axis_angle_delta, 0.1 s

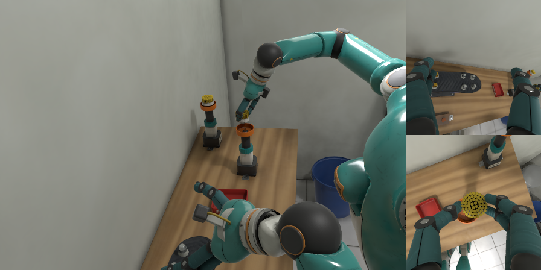R 501 -294 1024, 41 -10 -91, -19 -98 2, 34, tips 0 -25 145, 12 26 146, -12 26 146. L 416 348 1189, 83 -27 -48, -3 -90 43, 126, tips 0 75 145, 12 -74 147, -12 -74 147. Base. Camera 198 722 1650, 34 -76 -55, -93 -34 -11

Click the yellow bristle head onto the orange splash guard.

right position: -0.3 0.6 -0.1; rotation: 0.16 0.99 0.00 0.5; gripper: 1.9; thumb: 0.0 2.7 -1.1; index: 0.0 -2.2 -0.7; middle: 0.0 -2.2 -0.7
